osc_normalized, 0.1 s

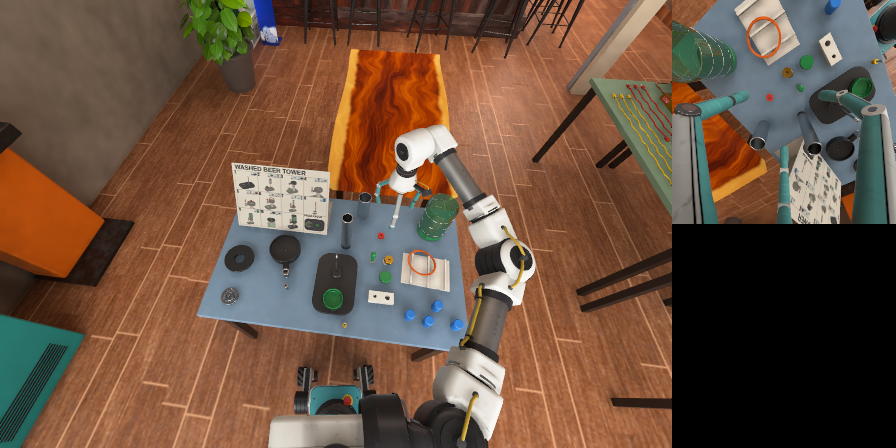R 655 -216 317, -1 0 -100, -28 96 0, 117, tips 0 -65 199, 56 33 200, -56 33 200. Base. Camera 114 -9 1110, 53 -1 -85, -2 -100 0

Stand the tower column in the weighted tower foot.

[-0.002, 0.003, -0.062, 0.000, 0.000, 0.000, -0.34, 0.000, 0.000, 0.000, 0.000, 0.000, 0.000, 0.000, 0.000, 0.000, 0.000, 0.000, 0.000]
